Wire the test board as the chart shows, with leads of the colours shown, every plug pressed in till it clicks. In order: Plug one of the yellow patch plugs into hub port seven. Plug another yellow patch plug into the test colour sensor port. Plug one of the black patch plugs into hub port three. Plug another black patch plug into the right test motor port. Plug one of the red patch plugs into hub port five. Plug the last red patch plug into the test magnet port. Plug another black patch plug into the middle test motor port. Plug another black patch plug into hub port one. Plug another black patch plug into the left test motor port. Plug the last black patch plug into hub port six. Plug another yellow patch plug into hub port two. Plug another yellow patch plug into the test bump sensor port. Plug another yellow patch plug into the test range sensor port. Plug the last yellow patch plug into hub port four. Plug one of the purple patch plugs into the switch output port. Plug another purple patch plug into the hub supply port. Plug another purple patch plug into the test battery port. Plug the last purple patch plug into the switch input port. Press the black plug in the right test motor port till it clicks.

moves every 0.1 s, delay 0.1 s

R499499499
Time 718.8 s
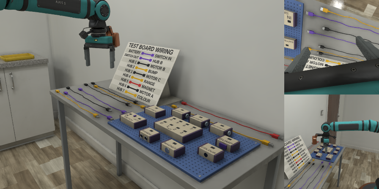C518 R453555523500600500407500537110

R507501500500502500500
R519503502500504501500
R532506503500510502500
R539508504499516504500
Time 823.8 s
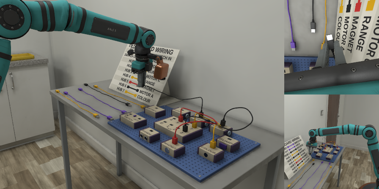C518 R499581542497598518552486584014

R509484480502477488500
R509486478502477488500
R508488477503477488500
R508491476503478488500
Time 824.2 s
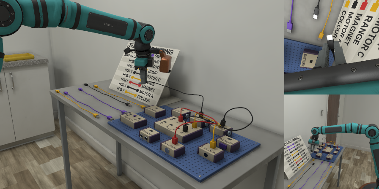C518 R502576536505598520527480594014

R508493474504478487500
R508494473505478487500
R507495471505478486500
R507495469506478486500
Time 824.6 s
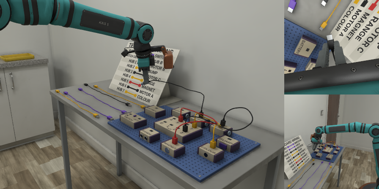C518 R505574528512596526501474597014

R507495467506479486500
R508495465507480485500
R508495462507481484500
R509495459508482483500
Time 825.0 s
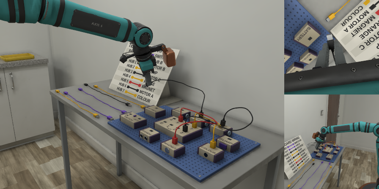C518 R508573517520591537471469591014

R509494455508483482500
R509495452508484481500
R510495447509487480500
R510495443509489478500
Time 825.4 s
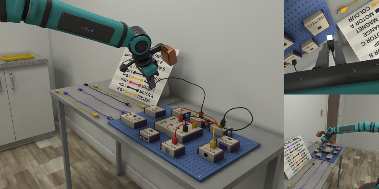C518 R510572505527583548451469582014

R511495439508493477500
R511495437507496476500
R512497436506500475500
R512500438505503475500
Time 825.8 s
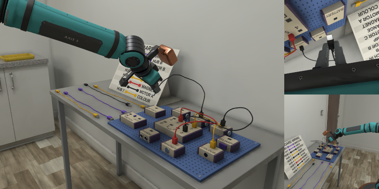C518 R514570487540570559437475573014

R511507446503505476500
R510516456501506477500
R515528469499507480500
R525539484498506484500
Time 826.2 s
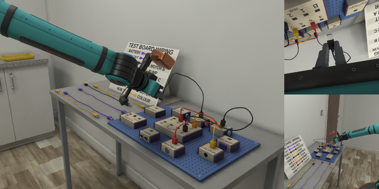C518 R518573468561552560435491575014

R530544496498505489500
R527541503
R518531504
hold
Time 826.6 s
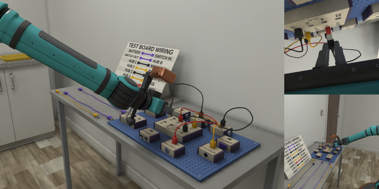C518 R526585466569546556438499578014

R503506501
hold
hold
hold
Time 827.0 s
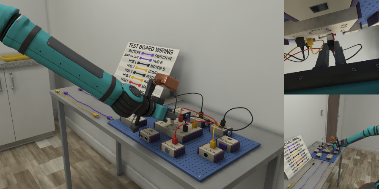C518 R528589467570545555438500579014

hold
hold
hold
hold
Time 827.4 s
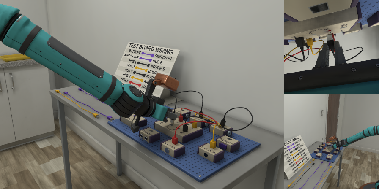C518 R528589467570545555438500578014

hold
R498500499500500500506
R498502499
R498504499
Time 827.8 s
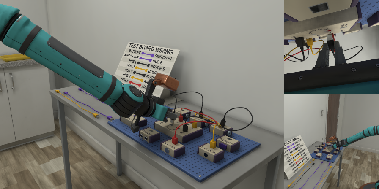C518 R528589467570545555438500578014

R498504499
R498503499
R498502498
R496502497
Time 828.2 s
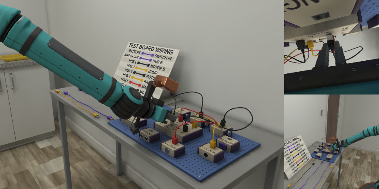C518 R528591467570546555438500579014

R495501496
R493501495
R492501494500500500506
R494501495
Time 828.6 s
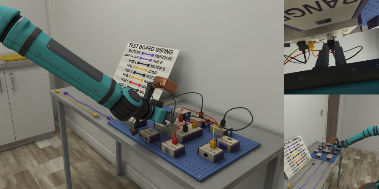C518 R527592466570545555438500578014

R497502498499500501506
R499503500
hold
R499502500
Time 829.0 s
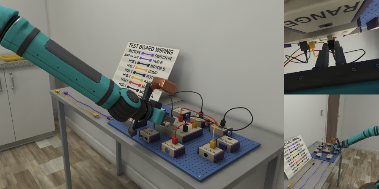C518 R526592465570545555438500578014

hold
hold
hold
hold
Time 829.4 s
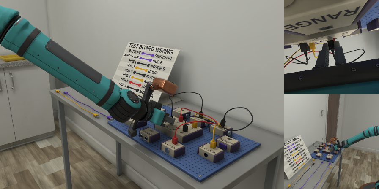C518 R526593465570545555438500578014

R499501500500500500490
R499503500
R500507500
R501509501
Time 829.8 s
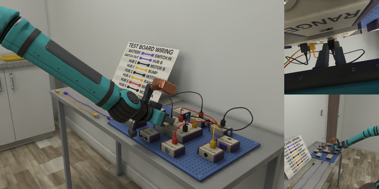C518 R526593465570545555438500578014

R501509501
hold
R500502500
R499499500
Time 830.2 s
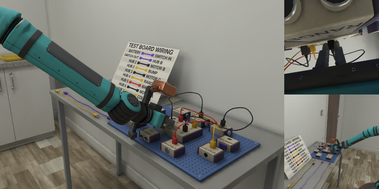C518 R526595465570545555438500578014

hold
hold
hold
hold
R499499500500500500510
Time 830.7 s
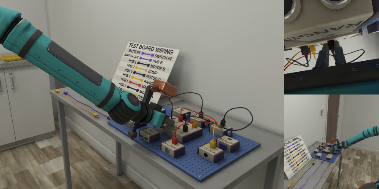C518 R526595465570545555438500578014

R499499500500500500508
hold
hold
R496492497
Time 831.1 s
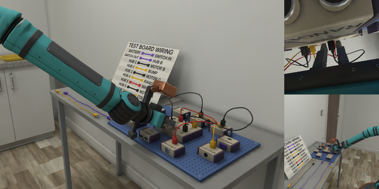C518 R526595465570546555438500578022

R490483492
R486467489499498500500
R486450489497495500500
R489441493494490500500
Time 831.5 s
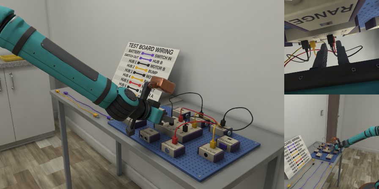C518 R523587463569546556437501577022

R493443496490485500500
R493451500487482501500
R493460505485479501500
R490467510484479500500
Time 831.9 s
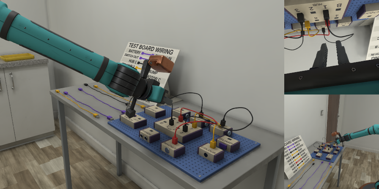C518 R522572463560552561426508567022

R488473516484478500500
R485479521484478499500
R484485526485478499500
R482490529484478498500
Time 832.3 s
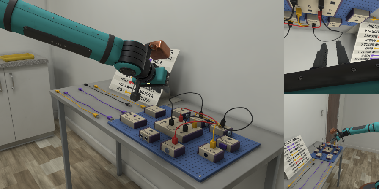C518 R518564468546563563413518545022

R482494531484479498500
R482496533484479497500
R481498534484479497500
R481498535483479497500
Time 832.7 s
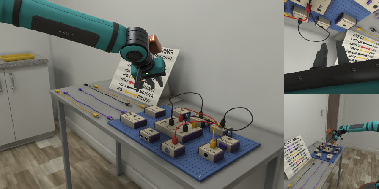C518 R513563478533573560406526520022

R480498536483480496500
R480498537482481496500
R479498539482481495500
R478499540481482495500
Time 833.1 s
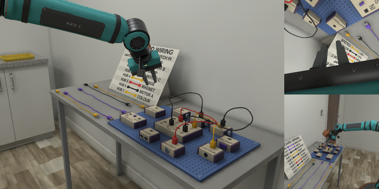C518 R506563491523584550406532491022

R477498541481483494500
R477498543480484494500
R476498544479485493500
R475499547478487493500
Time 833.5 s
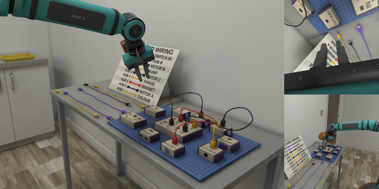C518 R501563503521591537411533470022

R474500548477488493500
R473502549476490494500
R474508550475492495500
R474516549475494495500
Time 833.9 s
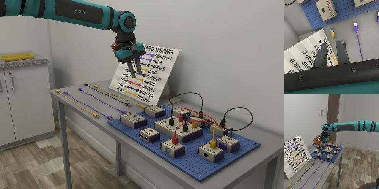C518 R493563518524596516418529450022

R476525546475496496500
R478535539474497496500
R482542533474499498500
R485551526475500499500
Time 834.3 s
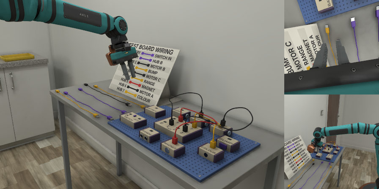C518 R485574533529595486422515439022

R488558522477501500500
R489558518482501500500
R491552514488501500500
R493537509
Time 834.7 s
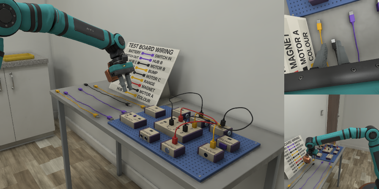C518 R482590539528590467421502438022

R496520505498500500500
hold
hold
R499500500
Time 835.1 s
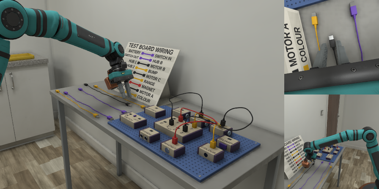C518 R481597541528589464421500438022

hold
R499499499
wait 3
R499499499
hold
hold
R500509499500499500500
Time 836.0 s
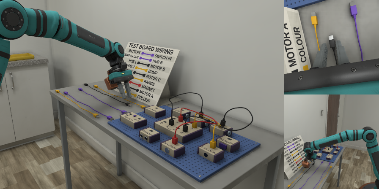C518 R481597541528589464421500438022

R500519499
R500524499
R499521499
hold
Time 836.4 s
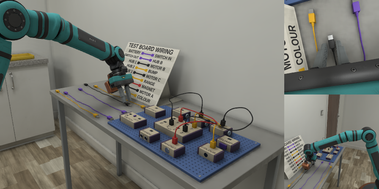C518 R482603541528589464422500438022

hold
R499501499
R499500500500499500478
hold
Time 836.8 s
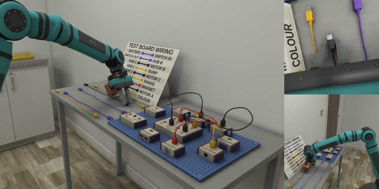C518 R481605541528589464422500438022

hold
hold
R499496499
R500486499
R501472497501501500500
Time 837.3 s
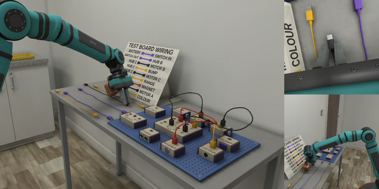C518 R481605541529589464422500437014

R506456491504501500500
R511444484507501500500
R518438476511502499500
R523439470516503499500
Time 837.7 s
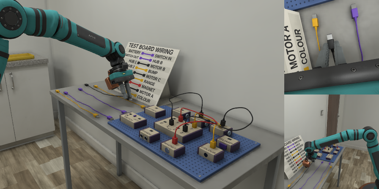C518 R483595539528590467422502438014

R529448463520504498500
R534459456522504498500
R539473451524505497500
R542484447524506498500
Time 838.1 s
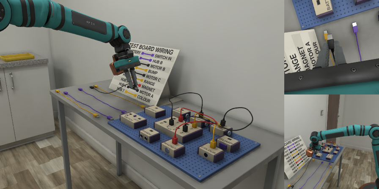C518 R493577527529595486419516443014

R544490445524508498500
R544493444524508498500
R544493444524509498500
R544494443523510498500
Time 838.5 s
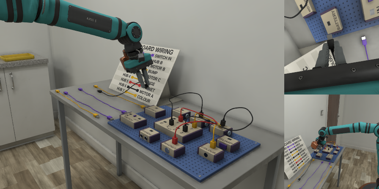C518 R505574512530595506416529454014

R545494443523511498500
R545495445522512498500
R545497454522513499500
R542499466522514499500
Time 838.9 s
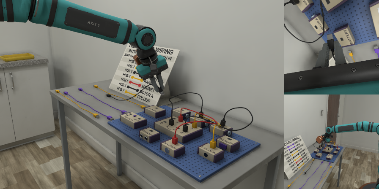C518 R519573494533591527412540472014

R533502483522514500500
R524502496521515500500
R515502506521515501500
R510502510520516501500
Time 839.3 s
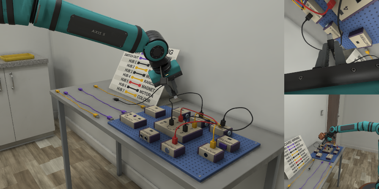C518 R531574487538582542410543496014

R508502512520517502500
R507502513520517502500
R506503513519518503500
R506504513519518503500
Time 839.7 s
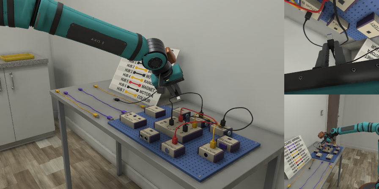C518 R534574490545573552411540521014

R506504512518518504500
R506505511518519505500
R507506510517519506500
R507507510516520506500
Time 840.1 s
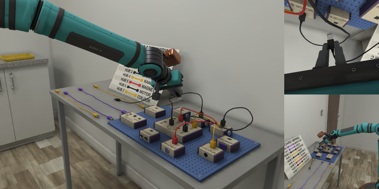C518 R537576494552564556416529546014

R507508510515520507500
R507509510515520507500
R508513513514519508500
R510519515512517507500
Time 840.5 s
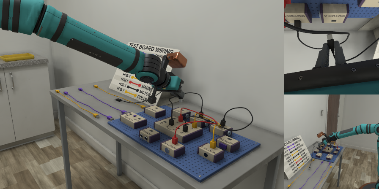C518 R539579497560559554427513567014

R511525516508512505500
R509527515
R506520510502503501500
hold
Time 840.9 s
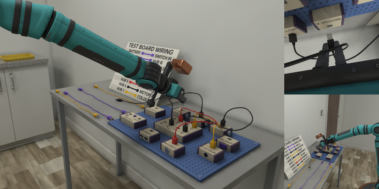C518 R543586502564557551437501578014

hold
hold
hold
hold
R498500500500500500506
